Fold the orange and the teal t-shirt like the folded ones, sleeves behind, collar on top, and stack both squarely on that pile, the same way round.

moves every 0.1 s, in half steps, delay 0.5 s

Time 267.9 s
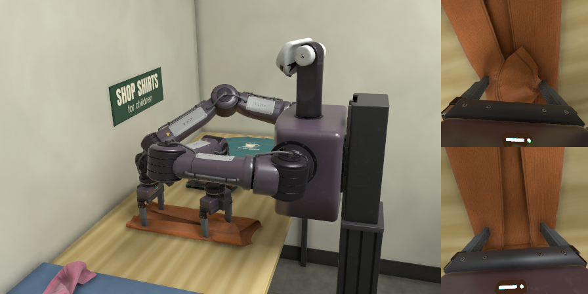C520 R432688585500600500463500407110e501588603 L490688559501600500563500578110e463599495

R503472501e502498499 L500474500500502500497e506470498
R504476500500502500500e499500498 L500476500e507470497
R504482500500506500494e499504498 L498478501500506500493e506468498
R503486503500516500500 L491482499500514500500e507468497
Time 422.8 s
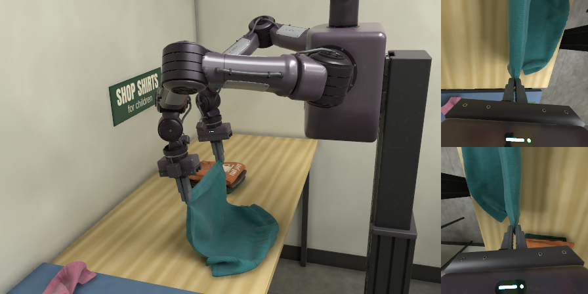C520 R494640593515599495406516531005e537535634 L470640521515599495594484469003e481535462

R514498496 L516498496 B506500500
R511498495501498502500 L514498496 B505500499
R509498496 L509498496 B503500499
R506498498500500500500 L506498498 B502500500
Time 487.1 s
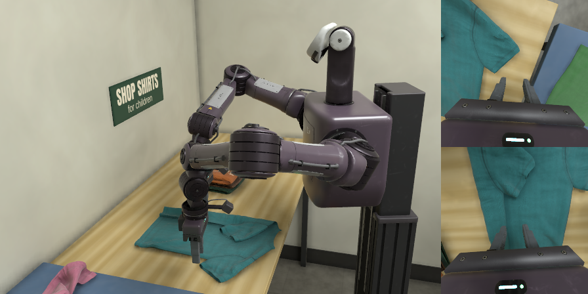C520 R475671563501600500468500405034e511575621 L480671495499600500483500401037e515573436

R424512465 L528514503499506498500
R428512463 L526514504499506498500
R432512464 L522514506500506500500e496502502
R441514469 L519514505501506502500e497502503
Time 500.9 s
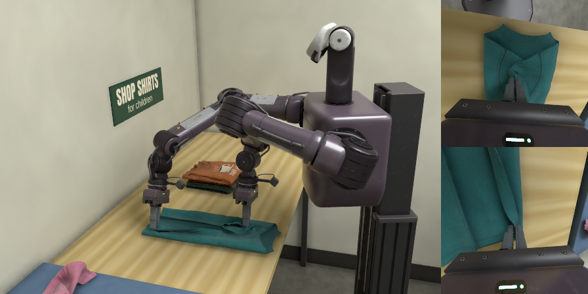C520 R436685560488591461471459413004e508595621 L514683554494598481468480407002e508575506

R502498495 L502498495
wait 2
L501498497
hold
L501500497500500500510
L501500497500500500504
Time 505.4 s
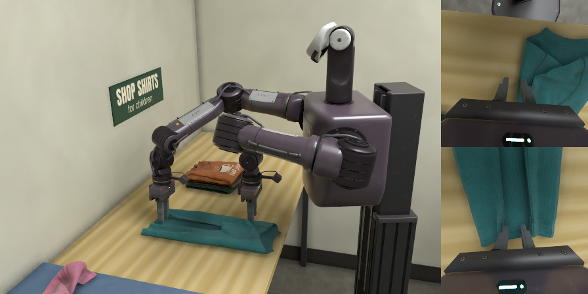C520 R442686577496599486468485406025e507589619 L520685572500600500468500405025e506586507

R500472496504502498500 L498472496501496502500
R504470498506502498500 L495470493501496502500
R504470498506504498503 L494468492500494500503
R503476501506512498500 L489470485500486500500
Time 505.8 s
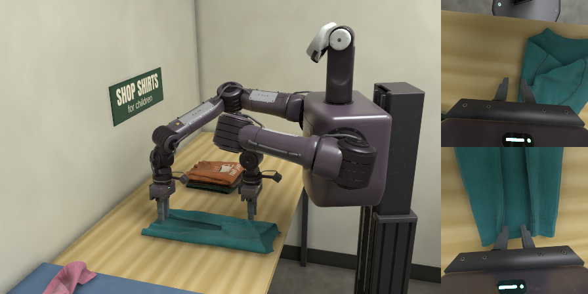C520 R442685577495599487467486406025e507588619 L520684573500600500468500405025e506585507

R502480506506520498504 L482472477500480500500e493484475
R505484511506524498500 L469474468500476500500e491482463
R508486518506526498500 L460476458500476500503e492476456
R508490523506528498500 L454480452500476500500e491476449
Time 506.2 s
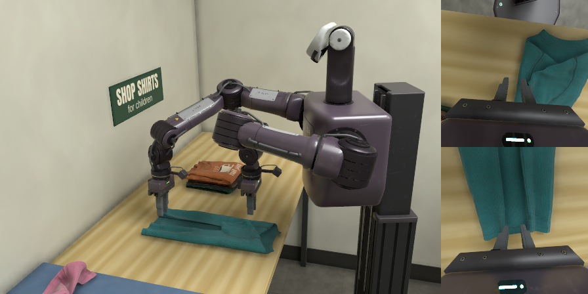C520 R442679577497600491466490407025e507585617 L519678572500600500472500404025e506582504

R508490523506528498503 L448482448500474500500e493478449
R509494522507526497500 L446486449500474500500e495482448
R509496520506526498500 L445490452500474500503
R507496517504530498500e498498496 L446494460500472500500
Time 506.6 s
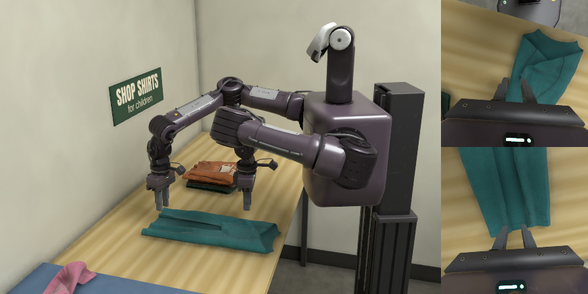C520 R443675579497600495452494413029e507584617 L514672566500600500487500401030e504577496

R505496513502532499500e500490496 L446498464500470500500
R505498511500532500500 L445500467500470500500
R505498511500532500503 L444498470500468500500
R505498513500534500500 L440498471501468502500e499500487
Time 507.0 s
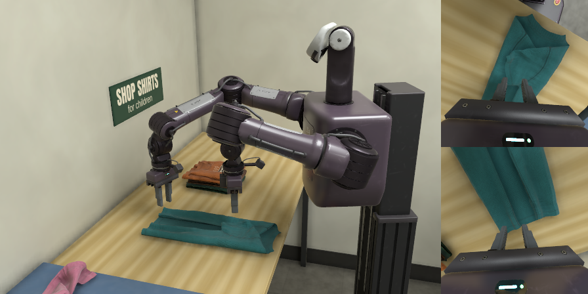C520 R444674584499600500434499425032e508584618 L502669555500600500507500400033e503574485

R505498511500534500505 L436500473499470503503e503488497
R504498509500532500500e499500498 L435498475500470500500e502492504
R504498509500530500500e498496494 L437496479500470500504
R504498505500528500500e498500496 L441498479500472500500
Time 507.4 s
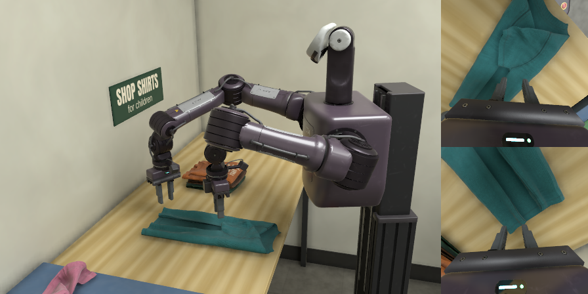C520 R445674587500600501418500443032e508583619 L489669548500600500529500404033e502575478

R503498503500524500500 L449498483501478502500
R503498503500518500500 L460498489501482502500
R503498503501514502500 L471498493500486500500
L487500495
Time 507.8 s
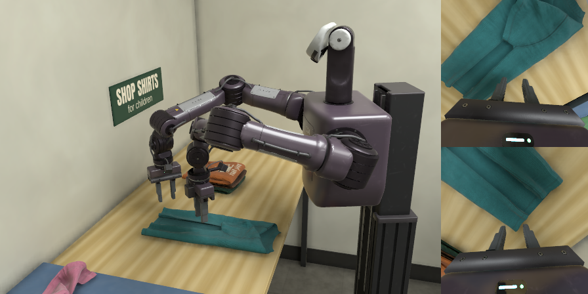C520 R445674590500600501406500466037e509583621 L475668542500600500551500414033e502573478

R504498498500502500500 L499500498
hold
hold
L503498497
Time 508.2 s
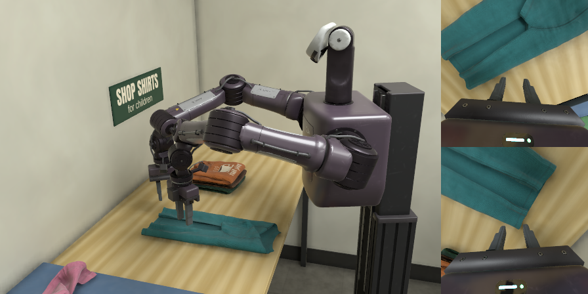C520 R445674591500600500402500482037e510583622 L464668539500600500565500424037e502575479

R503498497 L502498495 B500500499
R501498491500498500500 L503498492501498502500 B501501496
R499498487 L504498490500496500500 B501501494
R497498484500496500500 L503498486500496500500 B501501492
R498498479500494500500 L504500483500496500500 B501502489
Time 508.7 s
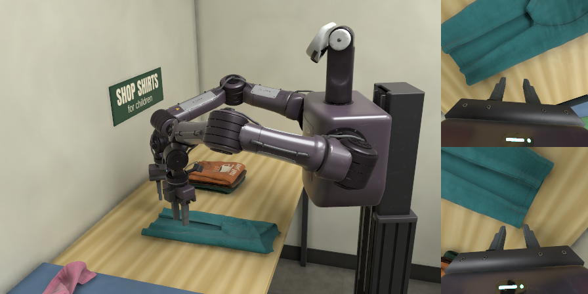C520 R445674591500600501401500484037e510583622 L463668539500600500566500425037e502576479

R497498477500494500500 L507498480500496500500 B502503486
R495498474500494500500 L508498477500494500500 B503503485
R494498470500494500500 L504498474500492500500 B503503484
R493500468500494500500 L505500472500492500500 B503503482
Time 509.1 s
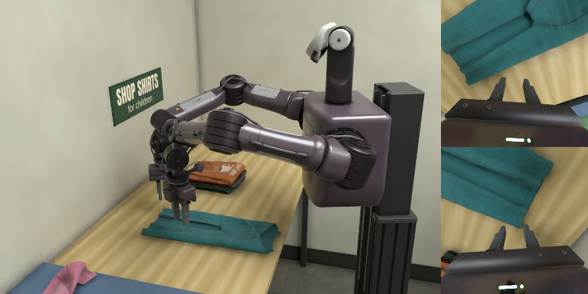C520 R445674591500600500401500484037e510583621 L462668539500600500566500425037e500575478

R495498467501492502500 L507498471500492500500 B503504480
R495498463501492502500 L509498470500492500500 B503504479
R492498462500492500500 L507498466500492500500 B503504478
R492498462500492500500 L507500466500492500500 B504504477
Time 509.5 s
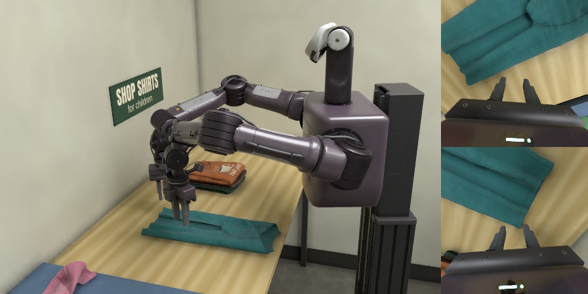C520 R445673591500600500401500484037e511584620 L463668539500600500566500425037e497575477

R491498463500492500500 L506500467500492500500 B504504477
R491498463500490500500 L506500467500492500500 B504504477
R492498462500490500500 L507498466500492500500 B503504478
R493498464500492500500 L508498468500490500500 B503504478
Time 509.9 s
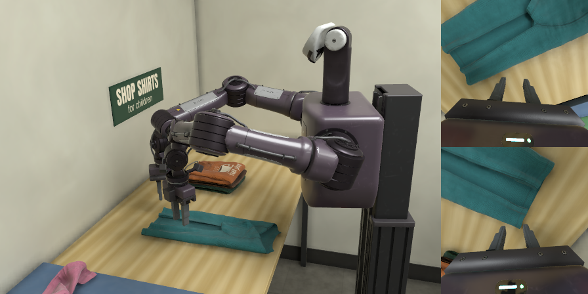C520 R445674591500600501401500484037e512584618 L463668539500600500566500425037e492575475

R495498463500492500500e487500464 L509498470500490500500e503496477 B503504478
R494498466500492500500 L507498471500492500500 B503504479
R494498470501492502500 L505498472500494500500 B503503481
R495498472501494502500 L505498476500494500500 B503503483
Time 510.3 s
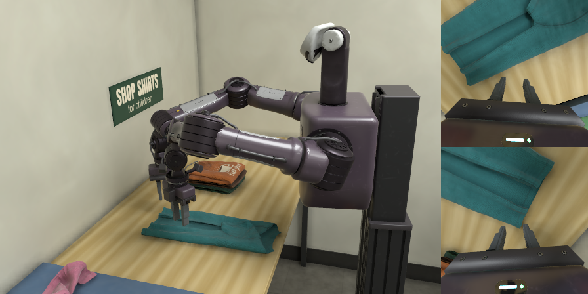C520 R445674592500600501401500484037e513584615 L462669539500600500566500424037e486575473

R495500474500494500500 L507498480500494500500 B503503484
R497500477500494500500 L505498481500494500500 B503503486
R498498479500496500500 L504500483500496500500 B502502488
R497498484498496501500 L505500487500496500500 B501501490
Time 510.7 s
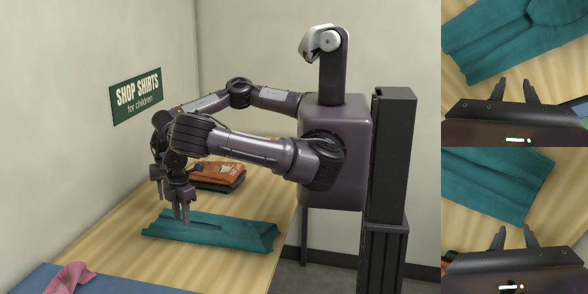C520 R446673592500600501401500484037e515584612 L463668540500600500566500425037e482575472

R500498489 L504498490 B501501493
R502498495 L504498494 B501501495
hold
hold
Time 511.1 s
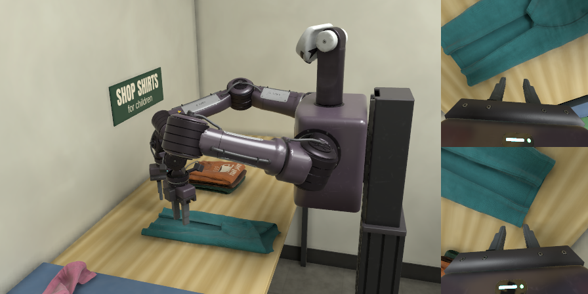C520 R446674592500600501401500485037e516585610 L462668540500600500566500424037e478575471

L502498499
R504498500
hold
hold
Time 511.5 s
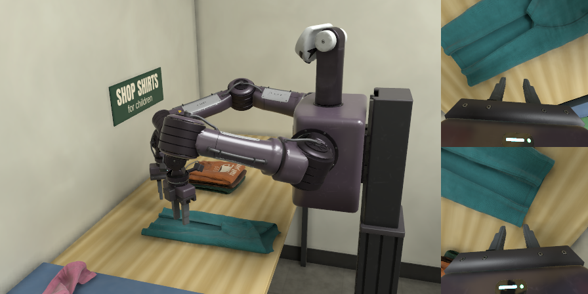C520 R446673593500600500401500485037e516585610 L463668540500600500565500424037e477575471

hold
Le503488507
Le507476512
Le508476514
R504498498500502500500 L493498505500496500500
R504498498500506500500 L481500510500492500500
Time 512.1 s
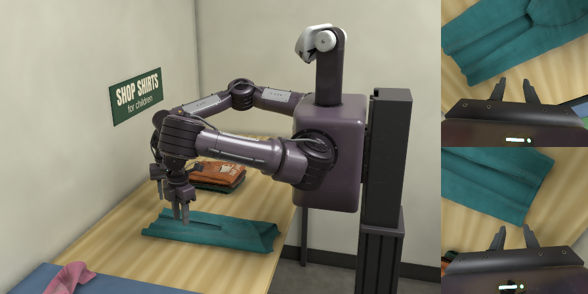C520 R446673592500600500401500485037e516585610 L463668540500600500565500424037e477575471

R502500499500510500500 L470502517500488500500
R502502499500514500500 L462502523500486500500
R504502498500516500500 L458504524500484500500
R506504498500518500500 L456506525500480500500
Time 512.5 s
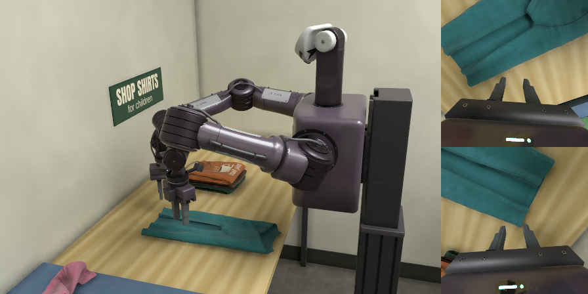C520 R446673592500600500401500486037e516585610 L462668541500600500566500425037e478571473

R504504498500518500500e496502491 L458510524501480502500
R503504497500518500500 L461510525501480502500
R503506497500518500500 L464512522500480500500
R504508498500518500500 L467514520500480500500
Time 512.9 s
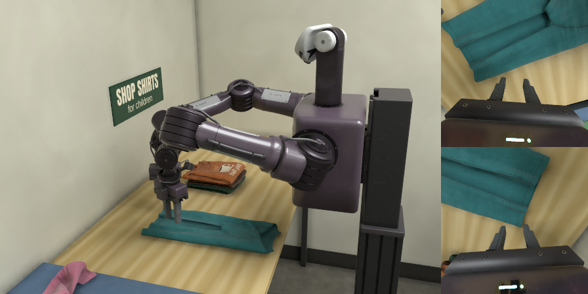C520 R445674592500600500400500496037e516586610 L453669545500600500573500432037e477573479

R504508498500518500500 L473514518501480502500
R503508497500518500500 L477514517501480502500
R503510497500516500500 L480516515500482500500
R504510498500512500500 L486518513500484500500
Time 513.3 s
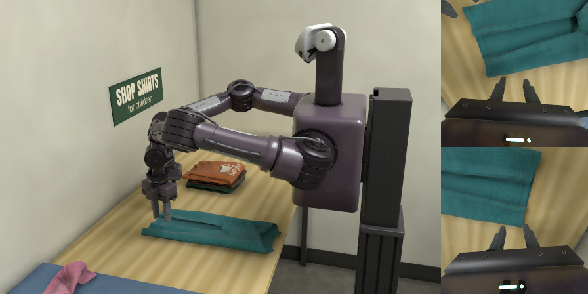C520 R446675592500600500400500510037e516586609 L444672550501600500583500445037e477577488

R506514498500510500500 L487520510499488503500
R505518496500508500500 L489524509499492503500
R504522498500506500500 L491526508500492500500
R504520498500506500500 L494524507502492499500
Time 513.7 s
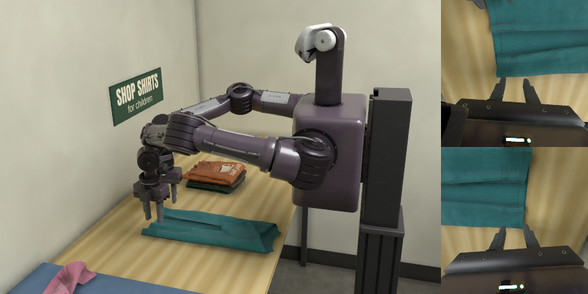C520 R445678591500600500403500523037e515589609 L438676554501600500591500458037e477582494

R504516498 L498520505e506508519
R504512498501502502500e497506493 L501514502500496500500
R504506498 L502506499
hold
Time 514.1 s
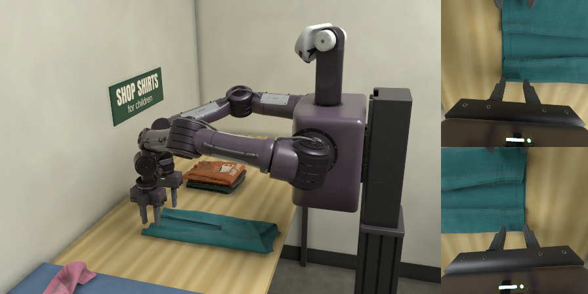C520 R445682591500600500404500530037e515591608 L435681557500600500594500465037e477587500

L504500498
hold
R504498500
hold
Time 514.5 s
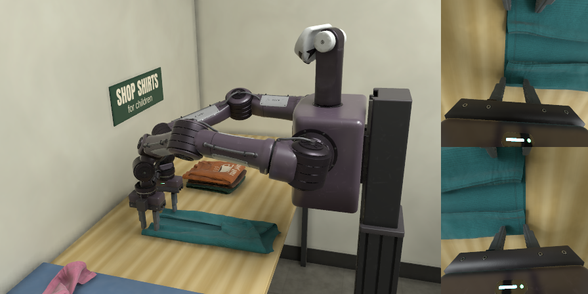C520 R445685591500600500405500532037e515592608 L434685558500600500595500468037e478587502

hold
L506498498
hold
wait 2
R504502500 L502500499
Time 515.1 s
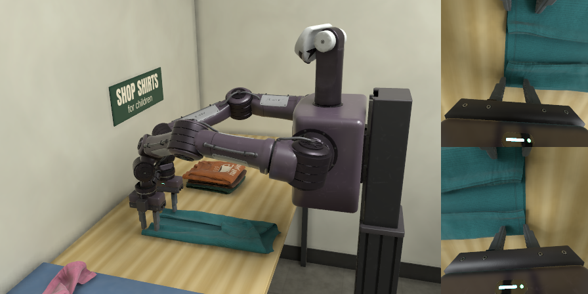C520 R445685591500600500405500532037e515592608 L434685558500600500595500468037e478588502

R505510502 L504508498
R507516501 L503516497
R507516501 L502518495
R505512502 L503512497
R504508500
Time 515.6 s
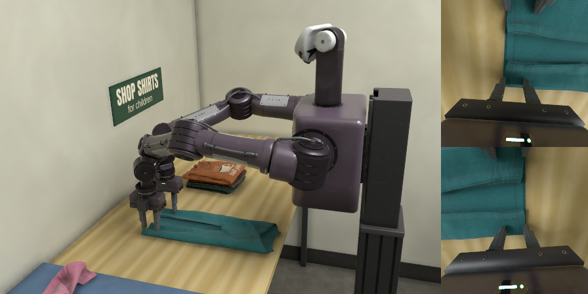C520 R445685591500600501405500532037e515592608 L434685558500600500595500468037e478588502

R504508500
L501502497
R504506500
L502504499
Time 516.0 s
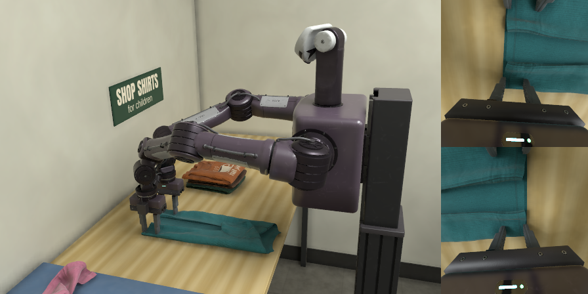C520 R446688591500600500405500532037e515594609 L434688557501600500595500468037e478590502

hold
R504504500
R504504500499500498490 L501504497500500500490
R504506500
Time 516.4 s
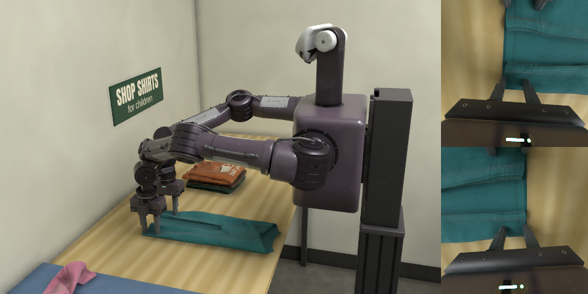C520 R446688591499600500405499532037e515594609 L434688557500600500595500468037e478590502

hold
R504504500500500500500
L502504499500500500497
R504506500500500500497
hold
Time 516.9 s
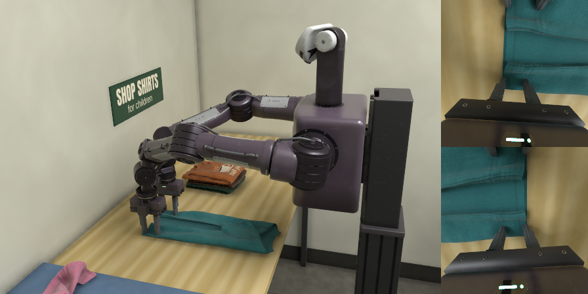C520 R446688591500600500405500532037e514595608 L434689557500600500595500468037e478590502

hold
R504506500500500500490 L504504498500500500490
hold
hold
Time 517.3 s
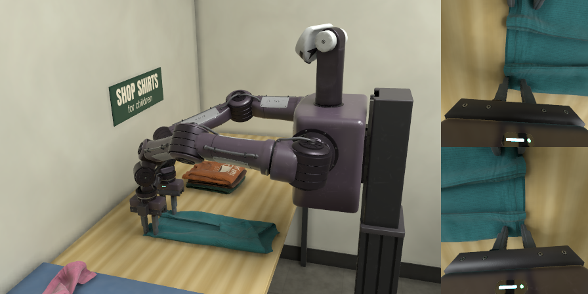C520 R446688591500600500405500532025e515595608 L434689557500600500595500468025e478590502

hold
R504506500500500500492 L503504497500500500492
R504504500500500500492 L503504497500500500492
hold
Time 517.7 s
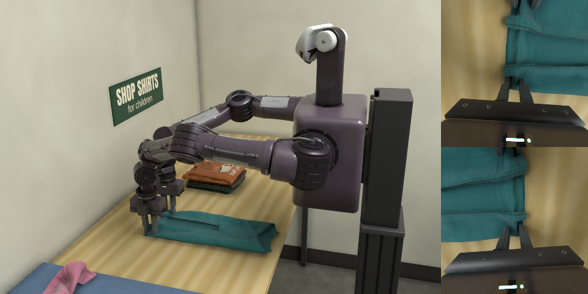C520 R446688591500600500405500532016e515595609 L434689557500600500595500468016e478590502

R502506499
L504504498
hold
hold
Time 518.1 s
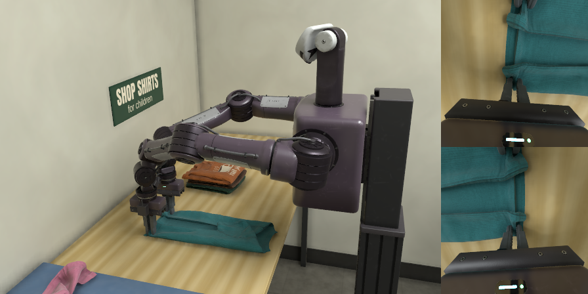C520 R446688591500600500405500532008e515595609 L434689557500600500595500468009e478590502

hold
hold
hold
hold
hold
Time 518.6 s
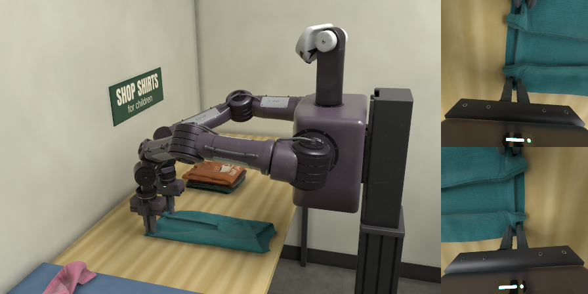C520 R446688591500600500405500532008e515595608 L434689557500600500595500468009e478590502

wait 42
R504498500 L504496498
R504490500 L504488498499500503500
R506480498500500504500 L504478498500500504500
R507470497 L507470497502500504500
R510460498502500506500 L511462495502500504500
R514458496502500506500 L510458493502502506500
R516456496502500506500 L515456494502500506500
R517458495502500506500 L518458492502500506500
R521458493502500506500 L520458491501500506500
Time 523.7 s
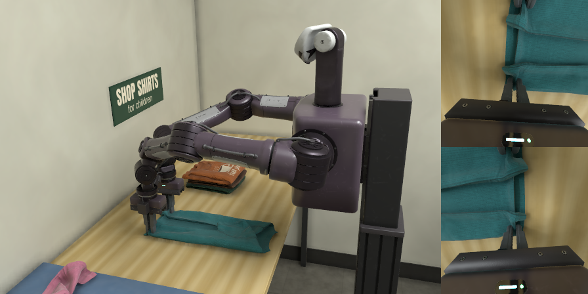C520 R446686591498600500405498532007e516592612 L434685557498600500595502468008e477587499

R525458492502500506500e515466515 L525458492501500506500
R527458491502500506495e515458511 L528458490502500506500
R530460489502500504500e520466516 L529460487502500506500
R534464488502500504500e518476516 L531464487502500506500
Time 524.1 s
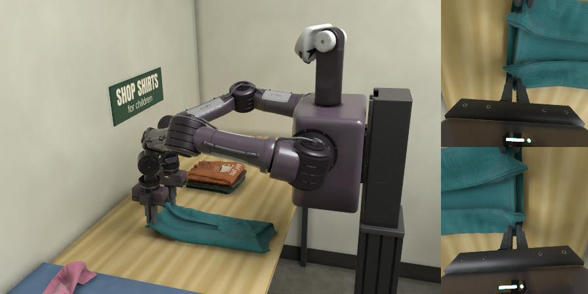C520 R449676590494600502405494532007e519586618 L437677556494600502595506468008e477580493

R534466488502500506500e520474516 L536466487502500504500
R536468487502500506500e522464510 L538468486502500504500
R540470487502500506500e522468510 L539468485502500506500
R542470486502500506500e522478515 L539470485501500506500
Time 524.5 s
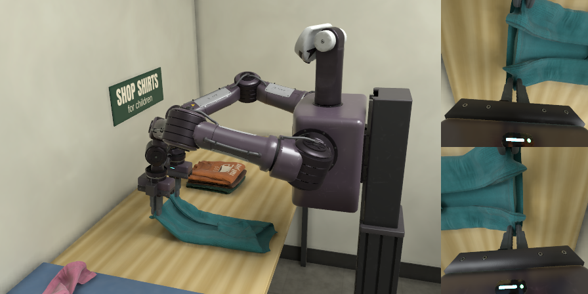C520 R454667589490599503406489532007e524578622 L442667554489599503594511468008e477574486

R539474485502500506500e519476509 L542476486500500504500
R536480487502500504500e519470503 L538480486502500504500
R532484488501500502500e514480503 L532484488502500504500e507486486
R526488489501500502500e510490504 L524488490502500504500e508482492
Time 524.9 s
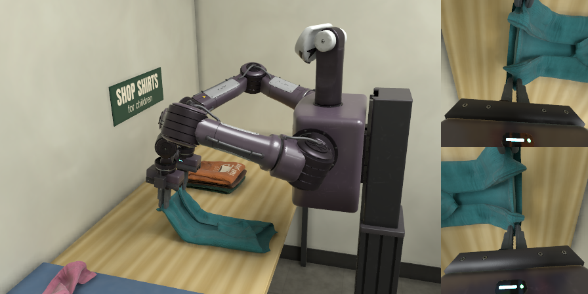C520 R461660586485599505406485531004e529571626 L450660552486599505594515468008e478570479

R519492494501500502500 L520492491e507486497
R512496497501500502500 Le504492498
hold
L502500499
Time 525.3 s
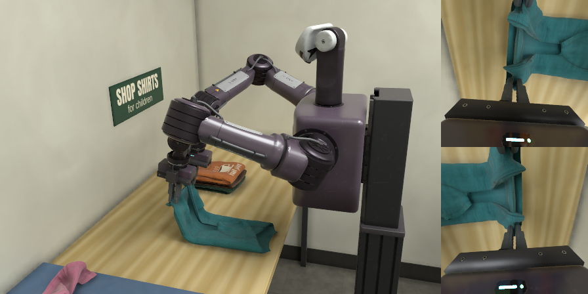C520 R470655583482598506407481531004e534565628 L458655549482598506593519468008e480566474

hold
hold
hold
B498500500
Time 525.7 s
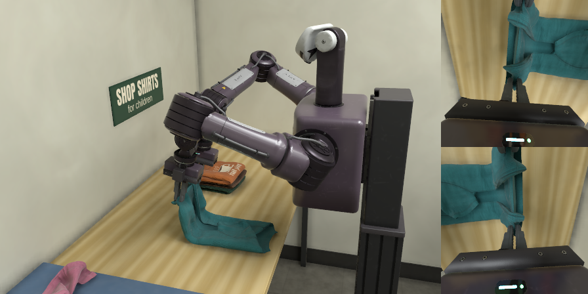C520 R473654582480598506407479531004e535564629 L461654548480598507593521469008e481564473

L502498499 B489500501
B474499502
B460499502
B454499502
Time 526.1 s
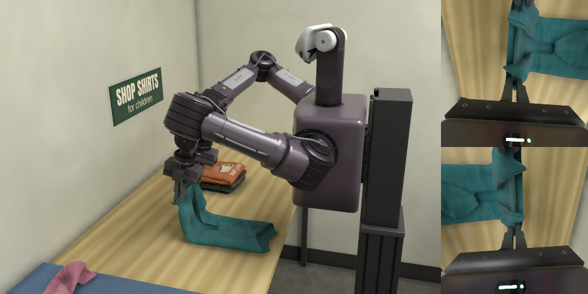C520 R473654582481598506407480531004e535564629 L461654548481598507593520469008e481564473

B455499503
B465499503
B482500501
hold
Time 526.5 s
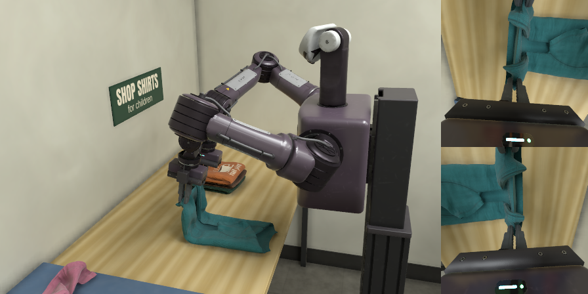C520 R481654579481598506407480531004e544564625 L470654544481598506593520469008e491563469

hold
hold
hold
hold
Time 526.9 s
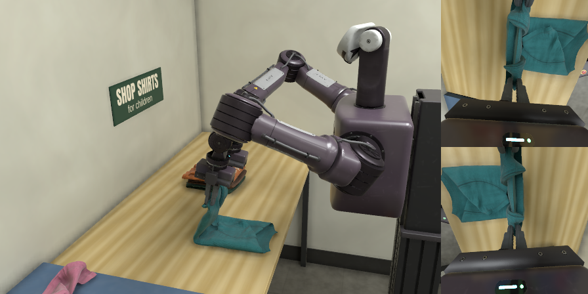C520 R498653572480598506407479530004e558564620 L487653538480598507593521470008e506564464

hold
hold
hold
hold
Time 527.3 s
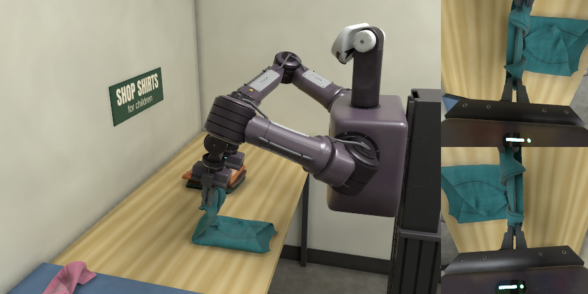C520 R495654573481598506407480530004e557564620 L484654539481598506593520469008e505564464

hold
R507496497 L507496497
R523492492502502504500 L524492494502500504500
R540490487503502507500 L540492492503502507500
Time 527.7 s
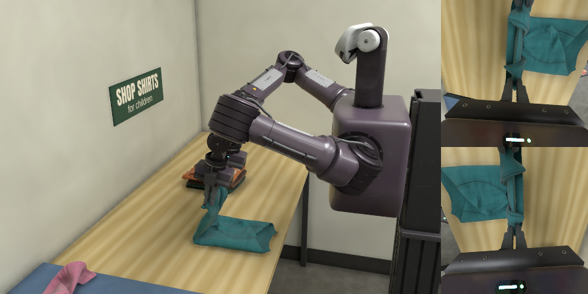C520 R496654573480598506407480530004e558564620 L485654539481598506593520470008e506564464

R540496487 L541498489
R535506490502500504500 L535506490500500504500
R530514489502500506500 L530514489501500506500
R532518488502500506500 L534518488502500506500
